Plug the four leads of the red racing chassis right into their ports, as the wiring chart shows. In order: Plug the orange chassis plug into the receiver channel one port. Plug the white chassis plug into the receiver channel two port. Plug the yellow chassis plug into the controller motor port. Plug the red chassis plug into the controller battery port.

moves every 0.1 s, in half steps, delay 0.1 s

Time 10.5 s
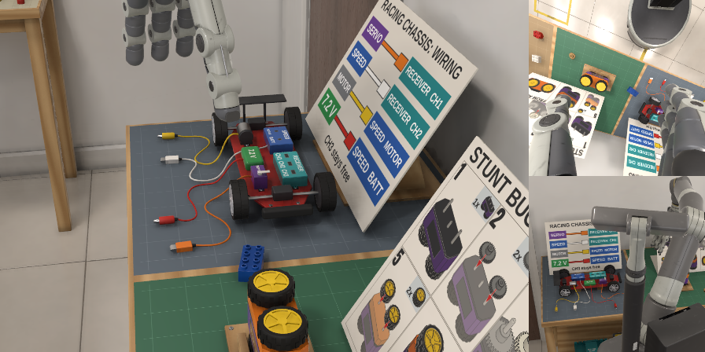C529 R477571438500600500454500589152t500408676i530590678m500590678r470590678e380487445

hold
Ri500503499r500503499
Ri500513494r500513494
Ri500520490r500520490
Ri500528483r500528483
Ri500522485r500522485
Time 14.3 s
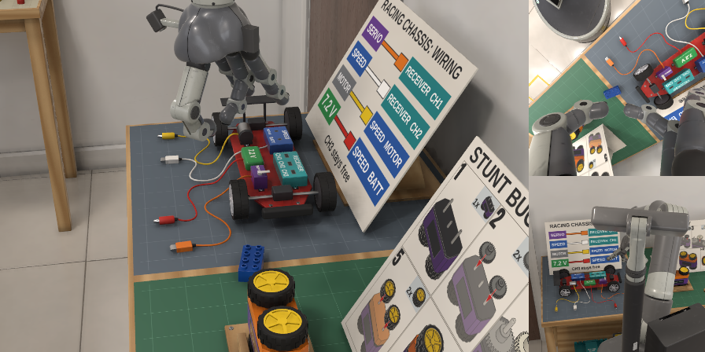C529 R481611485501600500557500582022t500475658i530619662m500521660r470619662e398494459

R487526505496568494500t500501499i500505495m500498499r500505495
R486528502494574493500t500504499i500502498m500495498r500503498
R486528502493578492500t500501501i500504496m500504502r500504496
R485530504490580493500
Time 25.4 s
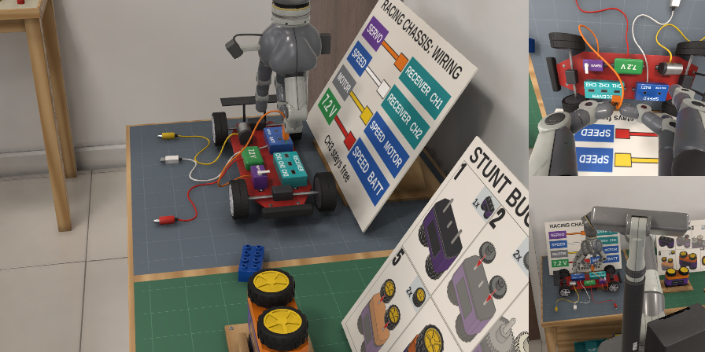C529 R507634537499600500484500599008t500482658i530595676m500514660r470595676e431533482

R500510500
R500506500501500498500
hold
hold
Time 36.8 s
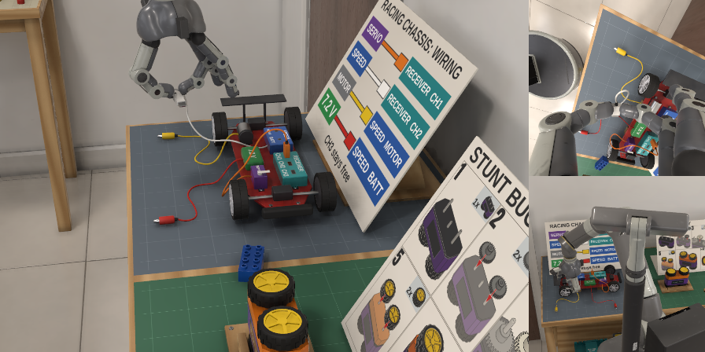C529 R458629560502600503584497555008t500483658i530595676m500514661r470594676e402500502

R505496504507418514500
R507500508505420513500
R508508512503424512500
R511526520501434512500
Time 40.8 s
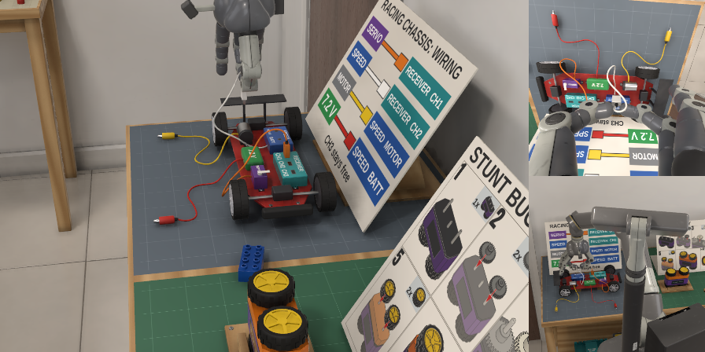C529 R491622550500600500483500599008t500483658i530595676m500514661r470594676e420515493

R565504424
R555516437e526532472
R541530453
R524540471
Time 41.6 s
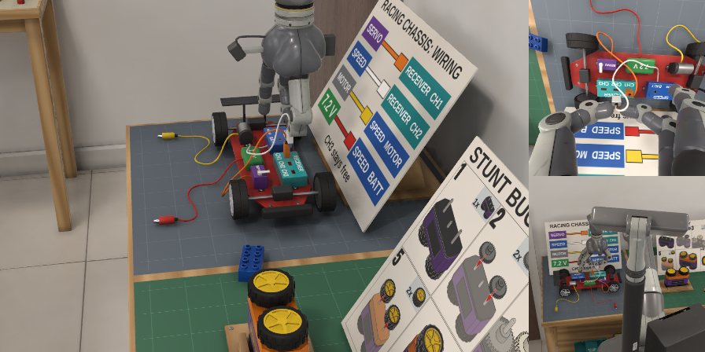C529 R508633530500600500483500599008t500483658i530595676m500514661r470594676e428527485

R500514500
R500508500
R500504500
hold
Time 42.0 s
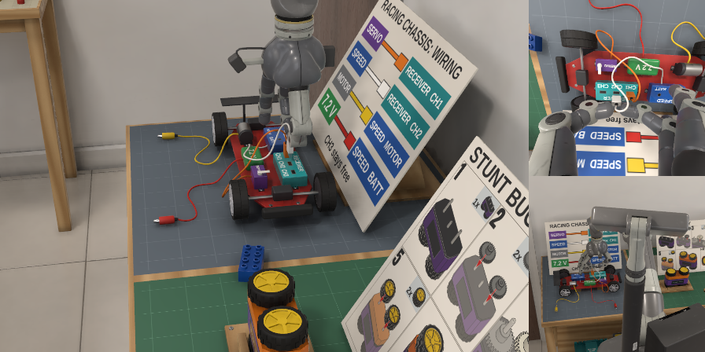C529 R508636530500600500483500599008t500483658i530595676m500514661r470594676e429529485

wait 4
R500502500
R500504500
R498506499501500498500
R498508499502500496500
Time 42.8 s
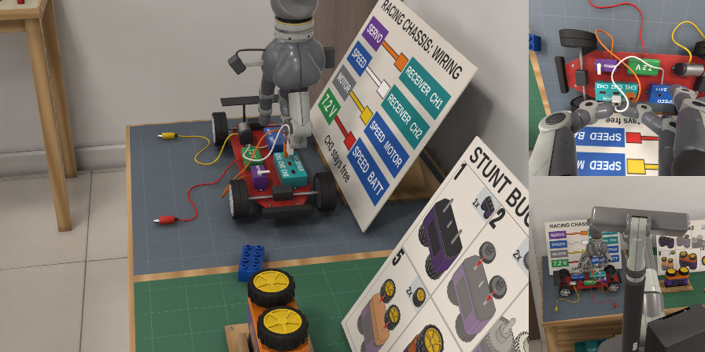C529 R508637530500600500483500599008t500483658i530595676m500514661r470594676e429529485

R498510499502500496500
R500510500
R500510500
R500510500
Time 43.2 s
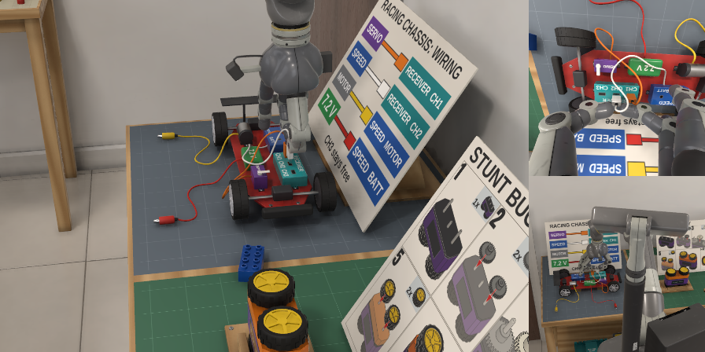C529 R508639530503600501483500599008t500483659i530595676m500514661r470594676e429528484

R500510500504500502500
R498512499510500502500
R499514497516500503500
R499514497521500503500
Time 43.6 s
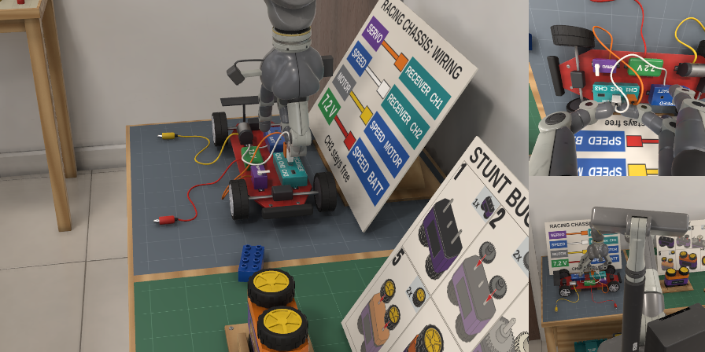C529 R508640530502600504483496599008t500483658i530595676m500514660r470594676e430529482

R499516497521500503500
R498516499516500503500
R497518501
R497520503504500502500
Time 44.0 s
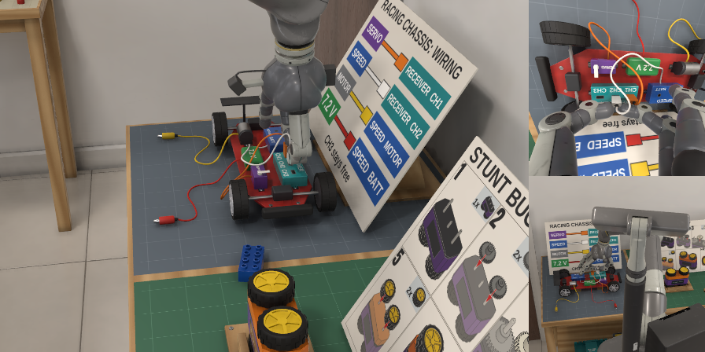C529 R508642529500598518484482597009t500483658i530595676m500515660r470594676e431531473

R495522502
R495520502
hold
hold
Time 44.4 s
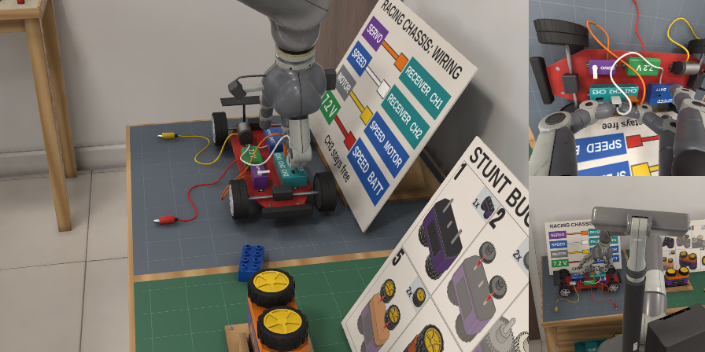C529 R508643529500598520484480597009t500483658i530595676m500515660r470594676e431532472

R497508503
R495500502r500501500
R497498503t500507497i500507496m500488494r500508497
Rt500502498i500517491m500496497r500519490
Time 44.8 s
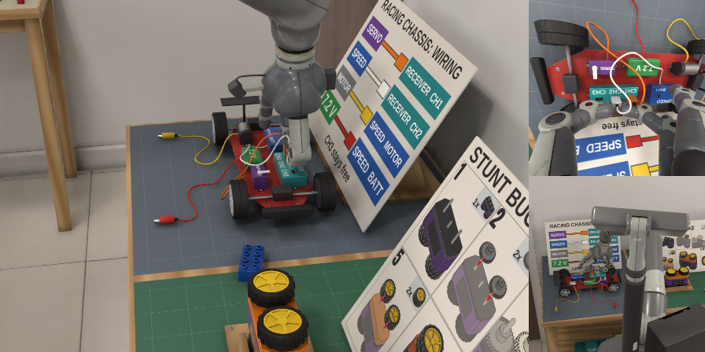C529 R508643529500598520484481597009t500483658i530595676m500515661r470595676e431531472

Rt500499499i500522487m500501499r500523486
R497500501t500498499i500519487m500502499r500519487
Rt500498500i500512490r500514489
Ri500509492m500503500
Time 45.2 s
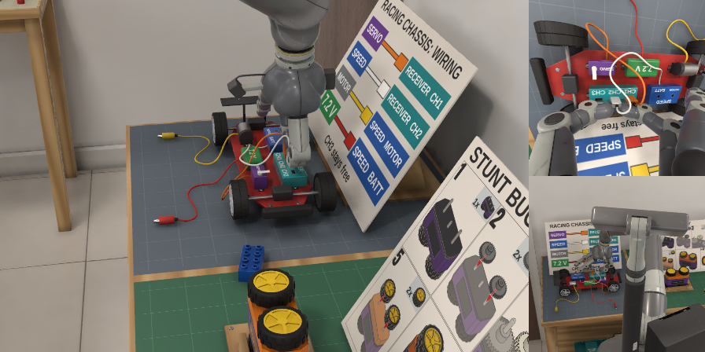C529 R508643529500598520484481597010t500482657i530617663m500515659r470619662e431531472

R500494500m500503501
R499488502
R499472502
R497456501t500496500m500505500
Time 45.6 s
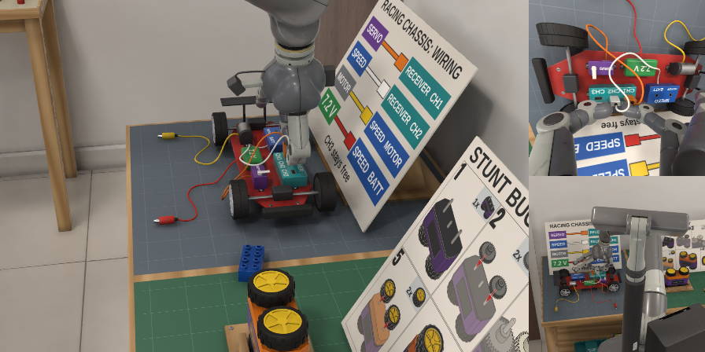C529 R507641530499598519484481597013t500481658i530624657m500517660r470624657e430531472

R489448510498500504500m500503500
R474450523497500507500t500497500
R456464544496500509500
R438482560495500515500
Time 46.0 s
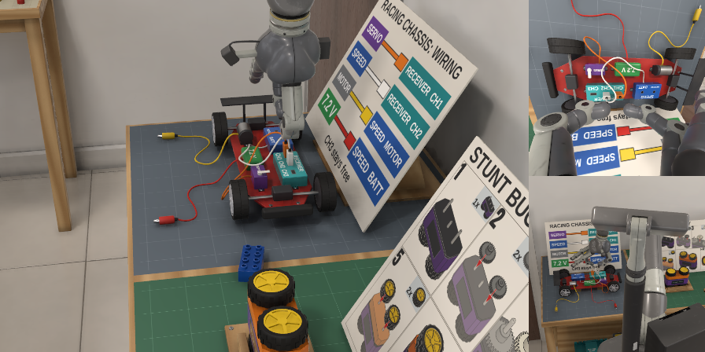C529 R503630533497598518484482597020t500478658i530624657m500520660r470624657e427525474

R426496572494500519500
R416508580493502521500
R412512583495502522500e502510545
R412512583495500520500e504516546
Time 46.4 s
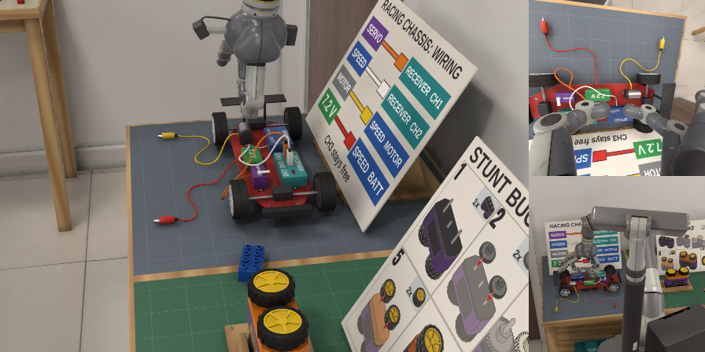C529 R486630550483598514488484598020t500478658i530624657m500520660r470624657e426523484

R416516580495500520500
R419520578495500520500
R427530570496500518500
R434544560496502514500
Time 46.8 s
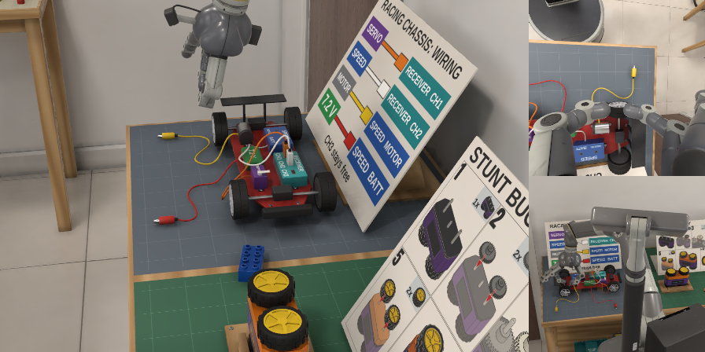C529 R467634568469594510490486599020t500478658i530624657m500520660r470624657e426526494

R445556550497502512500
R455562541499500508500
R466556531499500506500
R477544522
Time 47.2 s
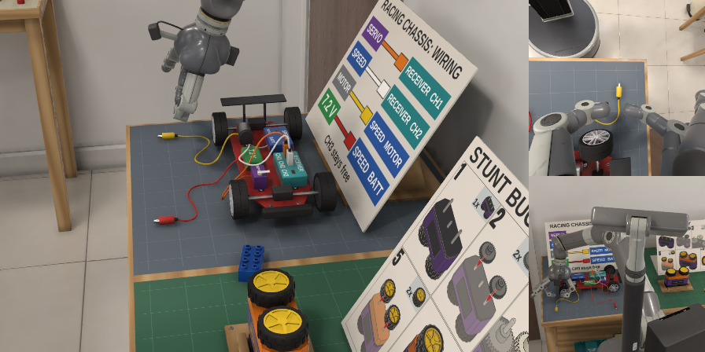C529 R455646578462592508492488599020t500478658i530624657m500520660r470624657e427535504

R485530513502500501500
R493516506502500501500
R499506502
hold
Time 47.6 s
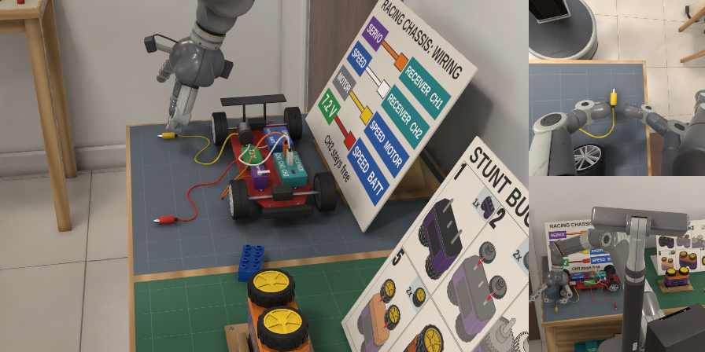C529 R452652581460591508492488599020t500478658i530624657m500520660r470624657e428539507

hold
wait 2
R498504499
R498508499
R500516500
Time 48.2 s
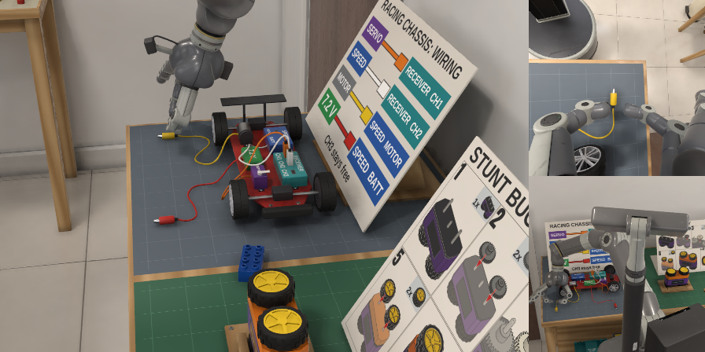C529 R452653581460591508492488599020t500478658i530624657m500520660r470624657e429540507

R500524500
R500526500
R500524500
R500518500
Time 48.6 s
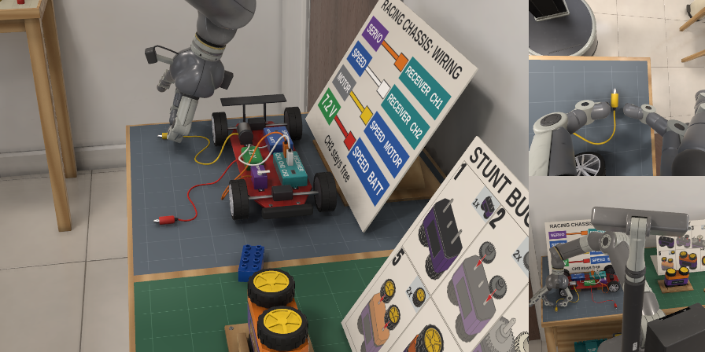C529 R452658581460591508492488599020t500478658i530624657m500520660r470624657e429543507

R500512500
hold
hold
Rt500505500m500496500
Rt500506500m500495500
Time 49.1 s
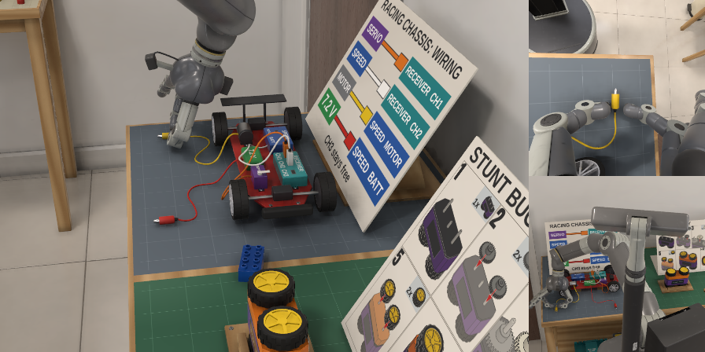C529 R452660581460591508492488599020t500478658i530624657m500520660r470624657e430545508

Rm500495500
Rt500504500m500495500
Rt500503500m500495500
Rt500503500m500495500
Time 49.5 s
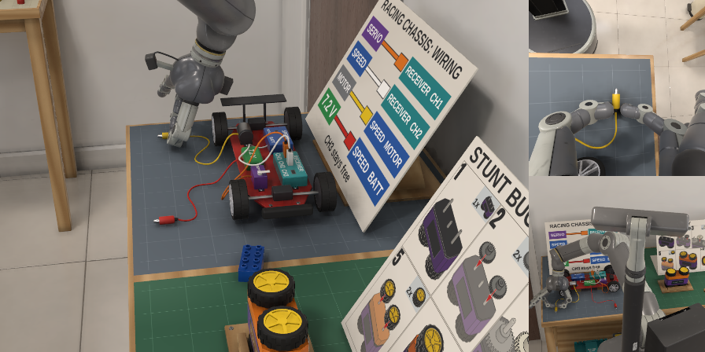C529 R452660581460591508492488599009t500483658i530624657m500515660r470624657e430544508

Rt500503500m500495500
Rt500500499i500500501m500498498
Rt500502498i500496503m500495497r500496504
Rt500503497i500493506m500493495r500493506
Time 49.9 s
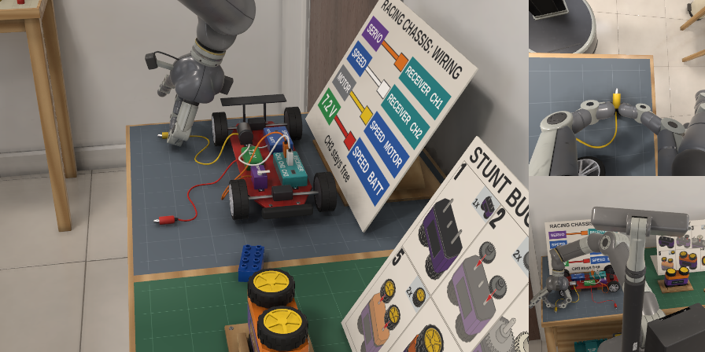C529 R452660581460591508492488599005t500484659i530625657m500513661r470624657e430544508

Rt500504497i500493506r500493506
Rt500505497i500492506m500492496r500492506
Ri500492506r500492506
Ri500492506r500492506
